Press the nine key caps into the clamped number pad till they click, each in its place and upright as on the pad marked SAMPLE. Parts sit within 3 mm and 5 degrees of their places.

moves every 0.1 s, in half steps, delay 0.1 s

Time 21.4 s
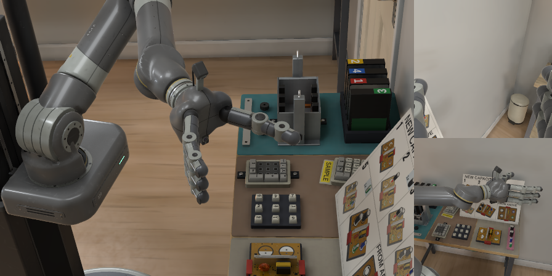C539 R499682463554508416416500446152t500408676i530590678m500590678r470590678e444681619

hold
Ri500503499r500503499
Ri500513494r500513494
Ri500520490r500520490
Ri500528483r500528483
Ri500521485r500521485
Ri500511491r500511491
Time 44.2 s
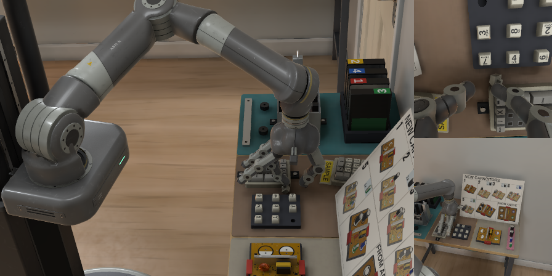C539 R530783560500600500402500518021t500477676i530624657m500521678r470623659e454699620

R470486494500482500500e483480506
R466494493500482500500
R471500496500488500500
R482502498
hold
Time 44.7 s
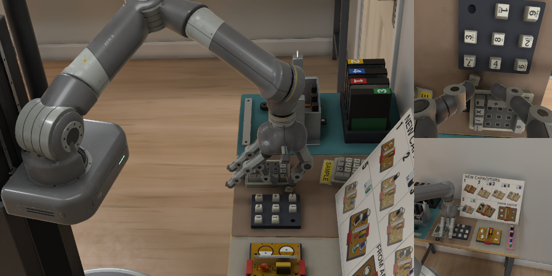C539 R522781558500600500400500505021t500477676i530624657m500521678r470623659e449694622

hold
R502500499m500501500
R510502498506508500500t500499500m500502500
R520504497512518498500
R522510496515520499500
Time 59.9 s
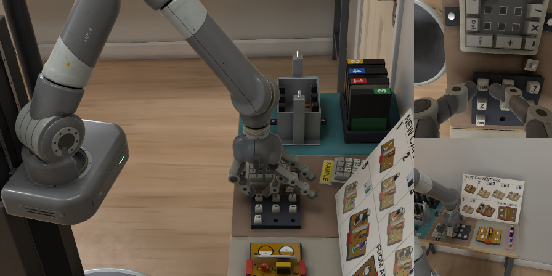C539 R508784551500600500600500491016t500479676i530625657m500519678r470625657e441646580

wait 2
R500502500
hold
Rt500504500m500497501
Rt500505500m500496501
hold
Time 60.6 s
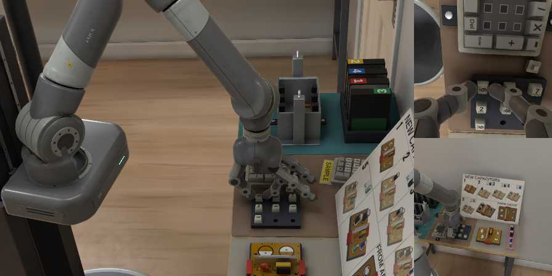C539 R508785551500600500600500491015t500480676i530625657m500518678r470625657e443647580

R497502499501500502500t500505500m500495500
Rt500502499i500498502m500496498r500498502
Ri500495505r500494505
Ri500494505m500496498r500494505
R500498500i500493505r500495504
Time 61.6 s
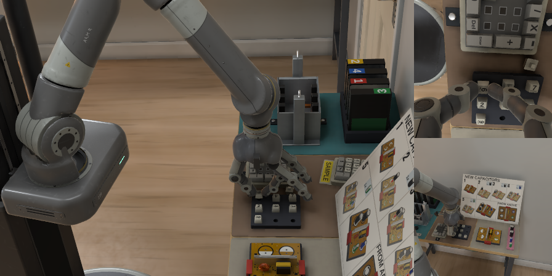C539 R508782552500600500600500491010t500482676i530614665m500516678r470614665e441646579

R524480570e486506533
R529494590e496518546
R525506580
R517512553
R509516524
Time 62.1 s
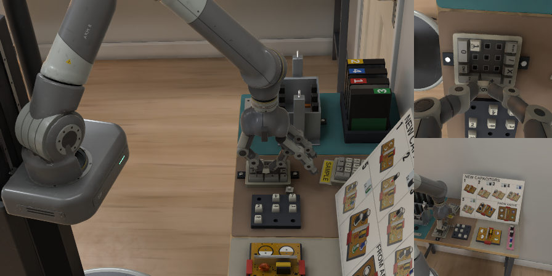C539 R514778569500600500600500491010t500482676i530613665m500516678r470614665e438648587

R502518506
R500514500
R499508498
hold
hold
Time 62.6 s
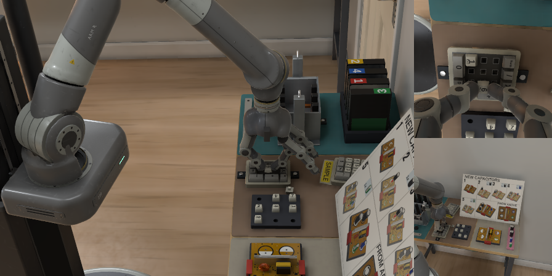C539 R515782573500600500600500491010t500482676i530613665m500516678r470614665e440650589

hold
R498506501
R498512501
hold
R499502498
hold
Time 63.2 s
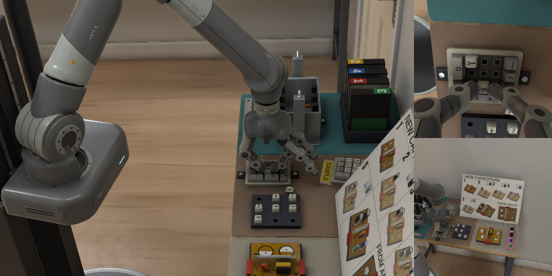C539 R515783573500600500600500491010t500482676i530613665m500516678r470614665e441651589

hold
Ri500500501m500498499
Rt500501500i500500501m500499500
Rt500499500i500499500m500501500
Rt500497500i500499500m500502500
Rt500496500m500503500
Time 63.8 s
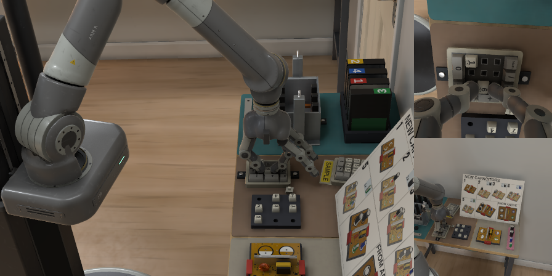C539 R515783573500600500600500491011t500482676i530613666m500517678r470614665e441651589

Rm500503500
Rt500497500i500506496m500502500r500505497
Ri500508494r500508494
Ri500508494r500508494
Ri500506496
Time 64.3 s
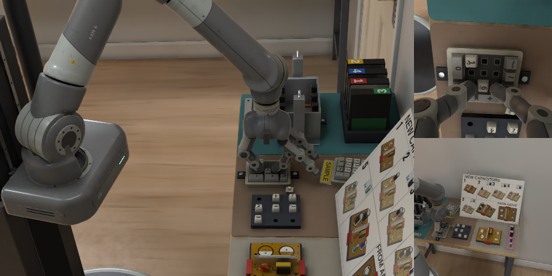C539 R515783573500600500600500491018t500478676i530616664m500520678r470617663e441651589

hold
hold
R498490501499500492500t500499500
R502482499499500485500
R520482497498500484500i500501499r500501499
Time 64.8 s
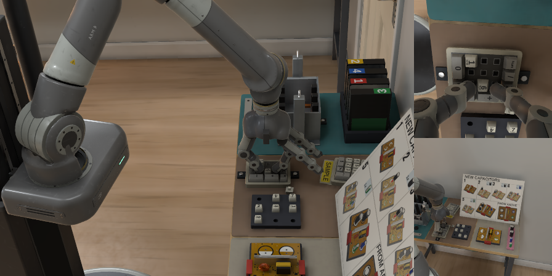C539 R515783572500600500600500491019t500478676i530623658m500520678r470623659e439650589

R539494496499500485500
R531516497499500492500
R510532498i500501499r500501499
R500530500
R502526499499500498500
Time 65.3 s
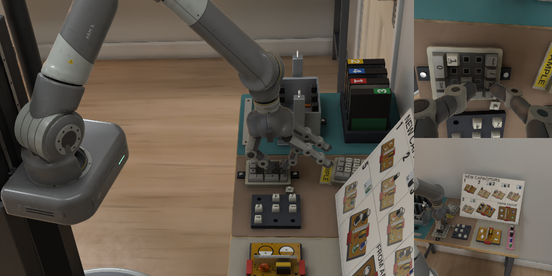C539 R520782572511599499599489491017t500479674i530624658m500520678r470624658e439649588

Rt500496503
Rt500495504
R504520499t500497504m500499500
R506502498500500500500t500497502i500499500m500496499
R505484496500500506500t500503499i500495504m500486495r500495504e497502503
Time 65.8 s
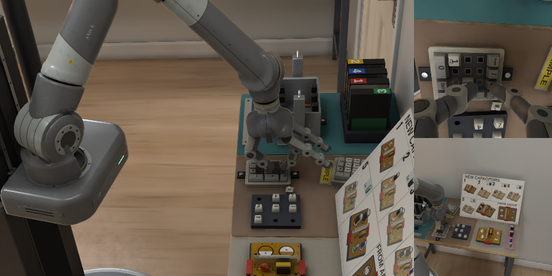C539 R520782572510599499599490491016t500480674i530624657m500520678r470624657e439650588

R496476482500500513500t500511496i500493506m500477491r500493506e503500497
R483476466502500516500t500512496i500492506m500481492r500492506e512496485
R475486437502500510500t500496502i500504496m500511504r500504497
R464496415t500494503i500507494
R454498404501500502500i500507495m500513505
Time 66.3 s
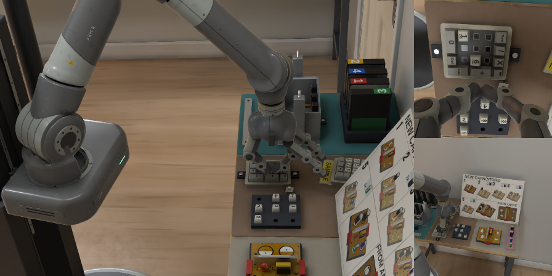C539 R518777564501600500600499491000t500485673i530617663m500506673r470619662e441649585

R455502408i500503498
R468514431
R479522454498500501500e512504491
R489516476i500501499
hold
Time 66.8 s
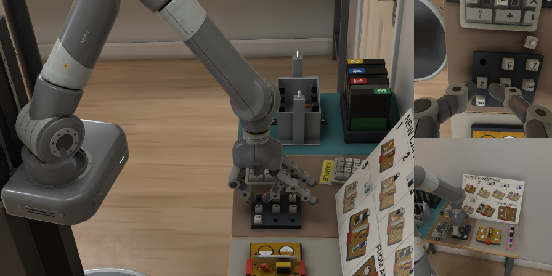C539 R507780542500600500600500491015t500480676i530623659m500518678r470625657e441645575

hold
hold
R503514501
R502526499
R502526499
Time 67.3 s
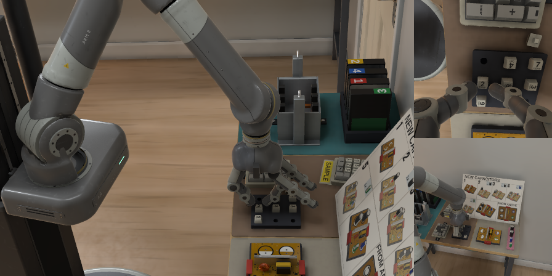C539 R507783542500600500600500491015t500479676i530623658m500518678r470625657e442646576

R500516500
R498508501
hold
hold
Rt500504500m500496500
hold
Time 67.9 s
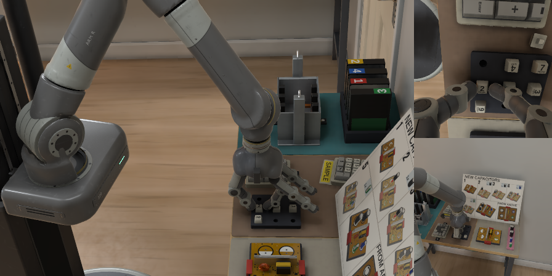C539 R508785542500600500600500491015t500480676i530623658m500518678r470625657e445647576

Rt500504500m500496500
Rt500501500m500499500
Rt500501499i500499500m500497499r500498502
Ri500498502r500496503
R498500501t500502499i500497502m500496499r500495504
R500494500i500499501r500496503
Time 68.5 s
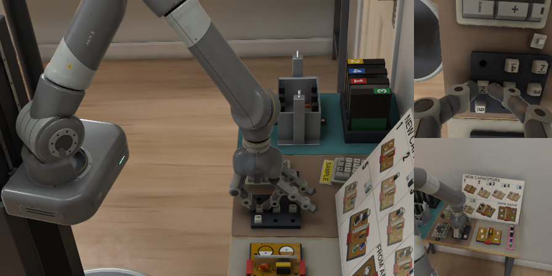C539 R508785542500600500600500491011t500482676i530620661m500516678r470623659e445647576

R500486500r500494505
R500478500r500494505
R500472506500514500500i500501499
R503466520500536500500r500498501
R503472542500562500500e477504547
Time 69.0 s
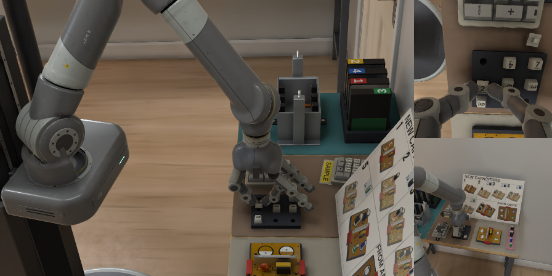C539 R507782542500600500599500490011t500482676i530618663m500516678r470615665e442645576

R505488564500582500500i500499501e481520571
R508500580500594500500i500498502r500499500e482532585
R510502590500598500500
R508500591500596500500i500500499
R508500585500596500500
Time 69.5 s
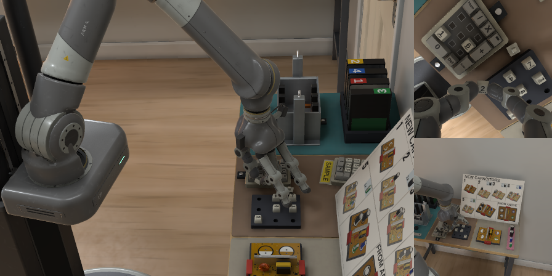C539 R509777561500600500561500421011t500482676i530617664m500516678r470613666e436651595

R507504570500588500500i500500499
R503510550502572499500i500497502e488550560
R503514526502548499500
R502518510
R500518500
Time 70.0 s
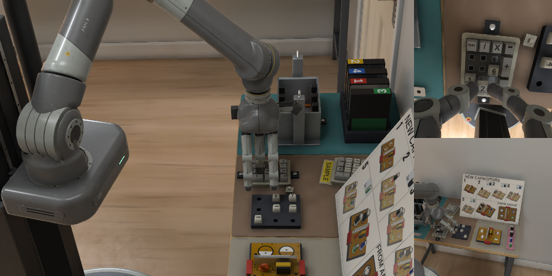C539 R511779577500600499496499400011t500482676i530615664m500516678r470612666e431664613

R499512498500500500500
R500506500
R500502500
hold
hold
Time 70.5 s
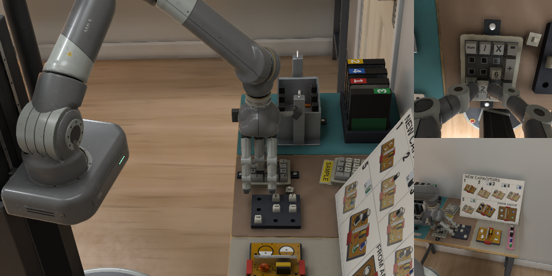C539 R511782578500600499491499400010t500482675i530613666m500516678r470612666e432665614

hold
Rt500501500m500498500
Rt500499500m500499500
Rt500498500m500501500
Rt500497500m500503500
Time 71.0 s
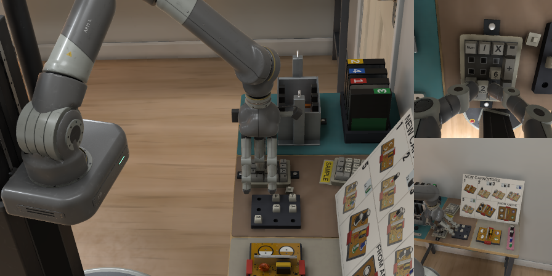C539 R511782577500600499491499400011t500482676i530613666m500516678r470612666e432665614

Rt500497500
hold
Rt500498500
Rt500498500
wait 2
R500496500494500502500
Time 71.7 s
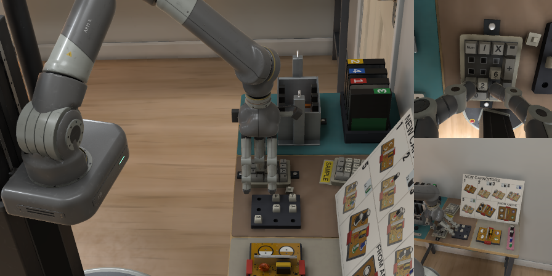C539 R511782577500600499491499400018t500478675i530613666m500519678r470612666e432665614

R499492498488500502500
R497492480485500501500i500505497m500501499r500505497
R495496463485500501500i500508494r500508494
R498514471490500502500i500508494m500501500r500509494
R498532490i500506495r500507495
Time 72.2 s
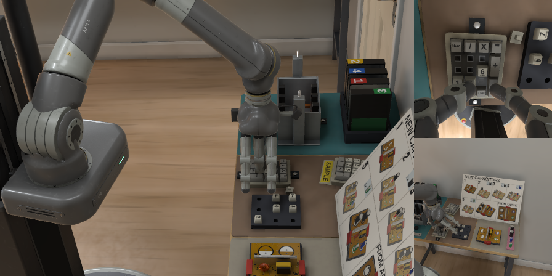C539 R510780573499599490491490401019t500477675i530618663m500520678r470617663e430668617

R499530496t500499501r500504497
R498526494498500501500
Rt500495504i500501499
Rt500494504r500501499
R497520492t500496504i500501499m500499500r500502498
R497502492498500501500t500497502i500499500m500493498r500501499
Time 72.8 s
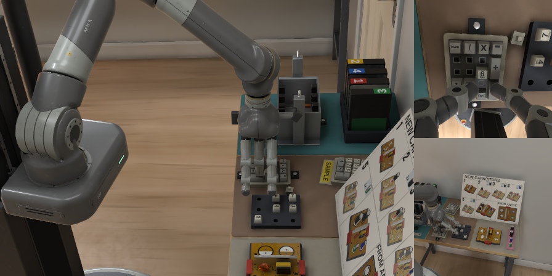C539 R510782573499600490491490401015t500482673i530624658m500520678r470623659e431668617

R498482488504504500500t500505499i500495504m500484494r500498502
R496474478512524498500t500513495i500493506m500475489r500494505
R496476465516550496500i500492506m500482492r500492507
R496488442509574497500t500495503i500505496m500513506r500505496e525514499
R494498421504590499500i500507494m500515506r500505496e536536510
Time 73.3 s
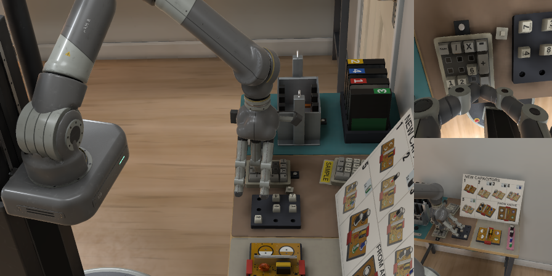C539 R510778569500600497478497403000t500485673i530619662m500504672r470618663e433664613

R489500408502594499500m500513505r500506495e545542507
R489500400500596500500r500505496
R491500405500596500500
R492504415500594500500
R493514434498578501500
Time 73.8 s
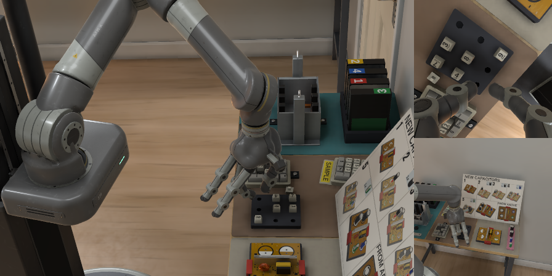C539 R507777544500600501407501463015t500480676i530624657m500518678r470623659e445676614

R495522457498560501500
R497516480500534500500
R500506494
hold
hold
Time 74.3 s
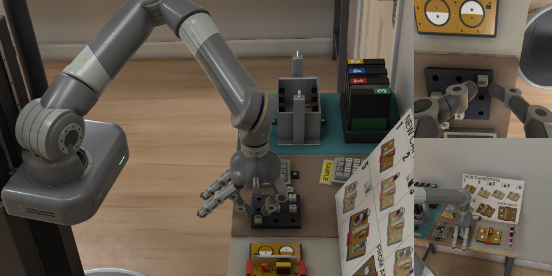C539 R506781533500600500400500509015t500480676i530624657m500518678r470623659e454685613

R500512500
R499522498
R499524498
R500516500
R500508500
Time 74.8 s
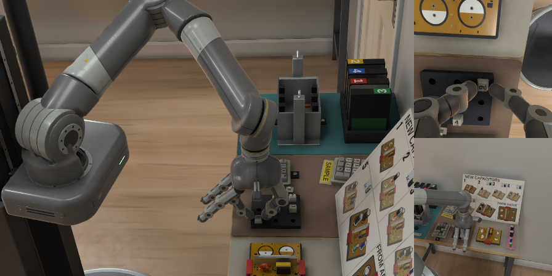C539 R506784533500600500400500509015t500480676i530624657m500518678r470623659e455687613

hold
Rt500499500
hold
Rt500503500m500496500
Rt500504500m500495500
hold
Rt500499500m500499500
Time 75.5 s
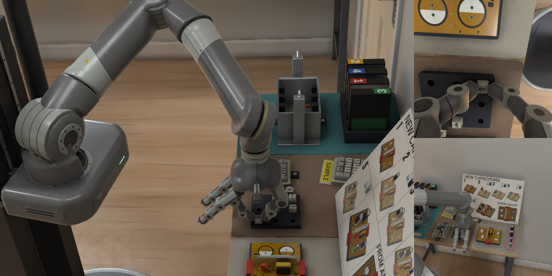C539 R506785533500600500400500508011t500482676i530624657m500516678r470623659e455687613

Rt500501499i500497503m500496498r500500499
Ri500494505r500498501
Rt500503500i500493506r500498502
R500498500t500503500i500493505r500499500
R498492501i500494504
R500482500
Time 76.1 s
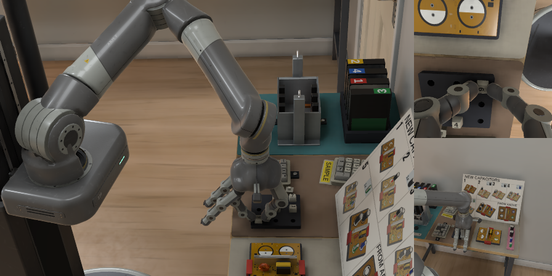C539 R506785533500600500400500508010t500482676i530618663m500515678r470617664e455687613

R501474502
R506468515
R512468534
R520480559
R527494580
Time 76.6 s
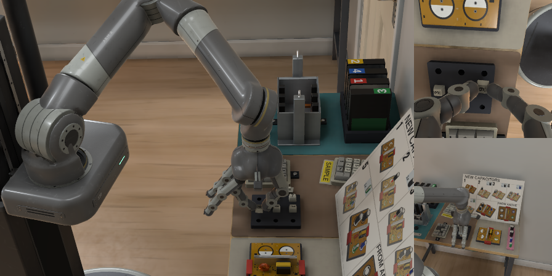C539 R507778537501600500400501509010t500482676i530614665m500515678r470613667e451684614

R533500595
R532500599
R531500595e470530534
R530502587e476528528
R524508566
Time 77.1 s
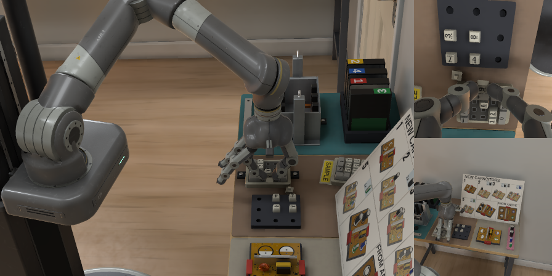C539 R516777561500600500400500509010t500482676i530614665m500515678r470613667e442690625

R516512543
R507516519
R501518504500500500500
R499514498
R500508500
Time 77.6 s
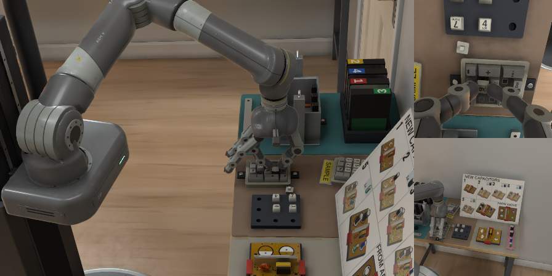C539 R519780572500600500400500508010t500482676i530614665m500515678r470613667e439694628

hold
hold
Rt500502499i500500501m500498500r500504497
Rt500501500i500500501m500499500r500502499
Rt500499500i500499500m500501500r500501500
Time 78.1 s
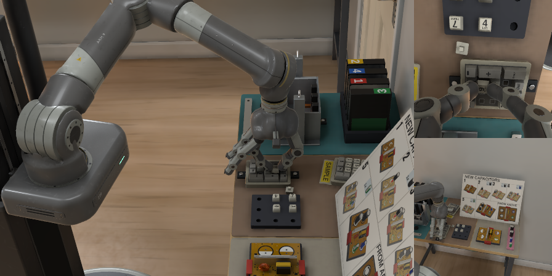C539 R519782572500600500400500509010t500482676i530614665m500515678r470613667e440695628

Rt500497500i500499500m500502499
Rt500496500m500503499
Rt500496500m500503500
hold
Rt500497500
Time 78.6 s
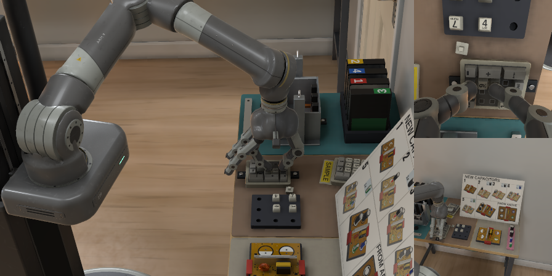C539 R519782572500600500400500509015t500480676i530613666m500518677r470613667e440695628

hold
Rt500498500
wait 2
R500496500501500508500
R497492499503500514500i500503498r500503498
R480492499502500516500t500501500i500506496r500507495
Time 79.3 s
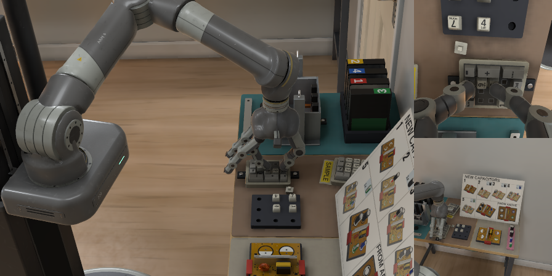C539 R519781572496600500400496509020t500476676i530613666m500520678r470613667e441694627

R460494502501500515500i500508494m500501500r500507494
R470514505501500508500i500507494r500506495
R489532500t500501500i500505496
R497530499i500504497r500505496
Rr500505496
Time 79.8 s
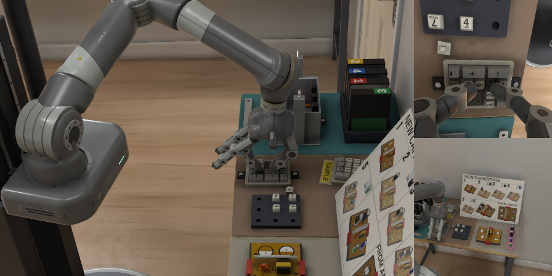C539 R514782572490599501401490508017t500480674i530623658m500520678r470618663e441692626

Rt500497503r500505496
Rt500496503r500504496
R494522500t500498503m500498500r500503497
R494504500500500504500t500499501i500499501m500494498r500501499
R492484496499500498500t500506498i500496503m500484494r500494505
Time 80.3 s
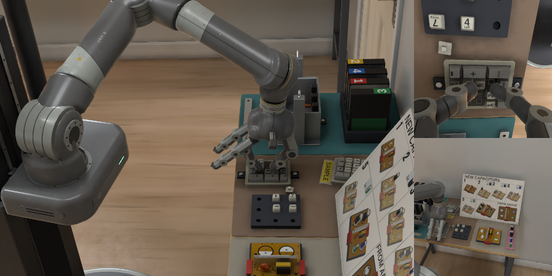C539 R514782572491600501401491508016t500480674i530625657m500519678r470624658e441692626

R501476480498500490500t500514494i500492507m500475489r500493506
R513474461498500484500t500513495i500492506m500482492r500492506
R528488432500500489500t500495503i500504496m500513505r500505495
R541496408m500515506r500507494
R547500395
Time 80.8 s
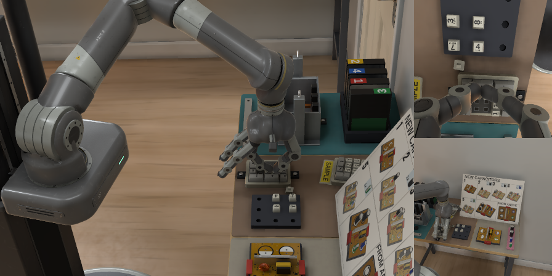C539 R518777561499600500400499508002t500484674i530620661m500510674r470620661e442689625

R542502399
R531512422499500498500
R522522449
R511516477
hold
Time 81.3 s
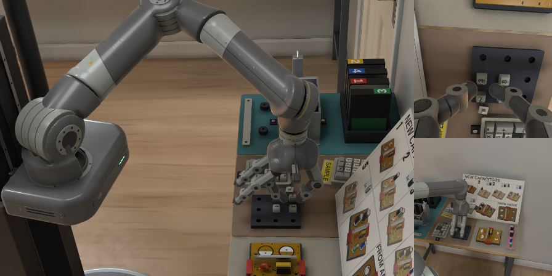C539 R527780540499600501400499508015t500480676i530625657m500519678r470624657e460690610

R498500501
hold
R500504500
R500514500e501516508
R500524500
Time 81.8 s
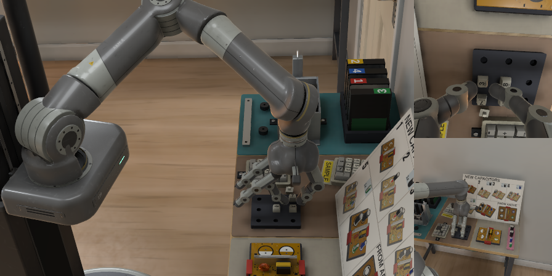C539 R527781540500600500400500508016t500480676i530625657m500519678r470624657e461691610

R500522500
R498516501
R498510501
R500504500
hold
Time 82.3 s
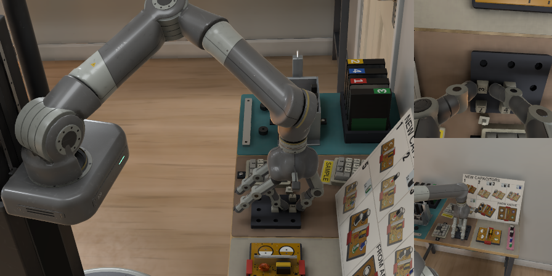C539 R527785540500600500400500508015t500480676i530625657m500519677r470624657e462694611

Rm500500501
Rt500504500m500497501
hold
Rt500504500m500496500
Rt500505500m500495500
Rt500501500i500499502m500496499r500499501
Rt500501499i500496504r500495505
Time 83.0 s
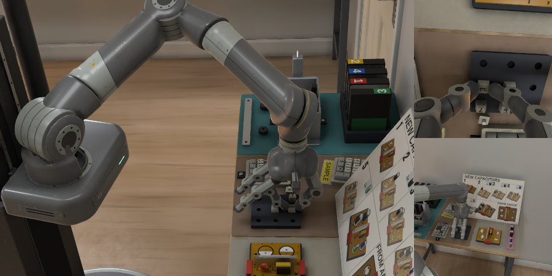C539 R527785540499600500400499508011t500483676i530625657m500517678r470624657e462694611

R500504500i500494505r500493506
R500498500i500493506
R500492500t500502499i500494505
R500484500i500494504r500496503
R499474503
